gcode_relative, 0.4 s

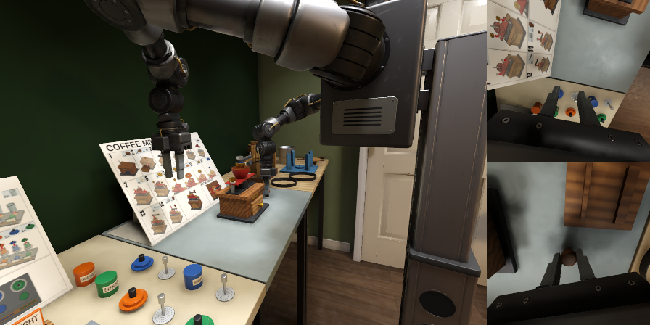R 491 -186 879, 0 0 -100, 43 -90 0, 28. L 509 311 1074, 0 0 -100, -98 -18 0, 34. Base. Camera -33 698 1227, 58 -79 -19, -81 -59 -4

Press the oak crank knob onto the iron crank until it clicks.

T1 G91 G1 X0.4 Y-0.1 Z41.7 A0.0 B0.0 C0.0 S1.4
